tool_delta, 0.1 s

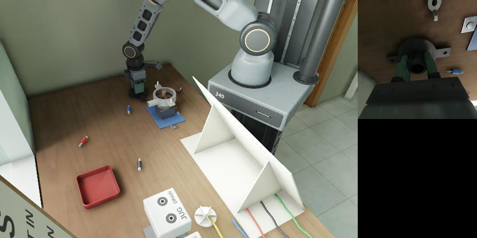R -176 688 998, 0 100 0, 45 0 -89, 34. Base. Camera 722, 1 66 75, 100 -1 0

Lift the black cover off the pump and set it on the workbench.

R500501507500499500516
